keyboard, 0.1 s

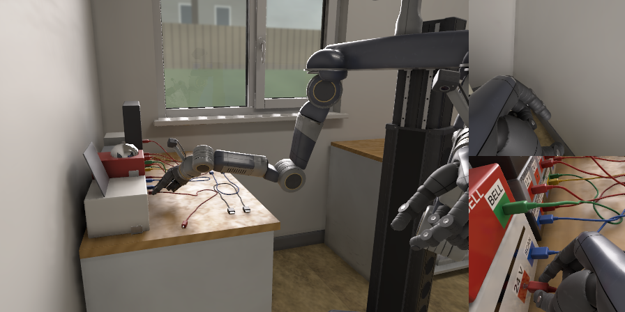R -274 375 1053, -74 66 -13, -12 6 99, 2, tips 14 34 124, 16 57 126, 7 45 62, -10 43 56, -22 42 51. L 215 180 358, -73 68 3, 5 1 100, 18, tips 15 -24 124, 15 -71 125, 6 -43 74, -10 -40 66, -21 -39 60. Base. Camera 1175, 0 23 97, 100 0 0

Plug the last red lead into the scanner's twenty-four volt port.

R> a2 x2 thumb 0 2 -1 index 1 -2 -1
